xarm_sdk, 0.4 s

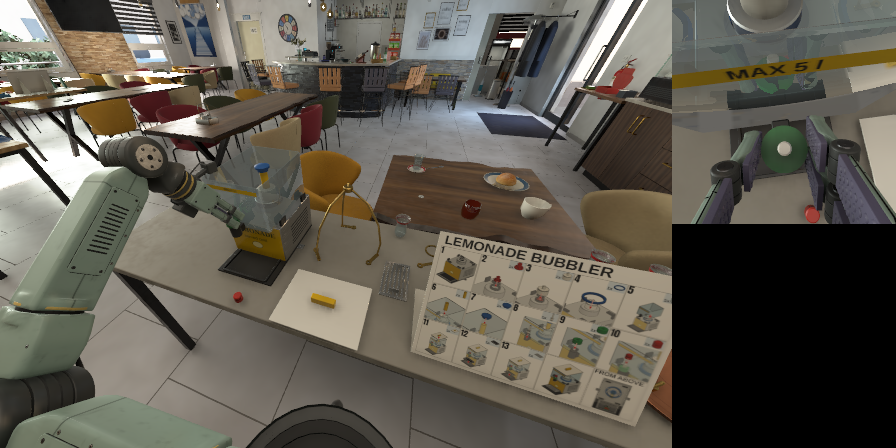R 762 189 223, 42 -30 -85, -59 -81 0, 34. Base. Camera 238 -14 581, 77 -13 -62, -16 -99 0
arm.set_servo_cartesian([762.0, 189.1, 223.3, -179.9, -31.2, -35.9])
arm.set_gripper_position(241)
base.move(0.0, 0.0, 0.0)

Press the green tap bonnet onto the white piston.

arm.set_servo_cartesian([765.7, 187.0, 216.6, -179.8, -31.1, -35.9])
arm.set_gripper_position(0)
base.move(0.1, 0.0, 0.0)
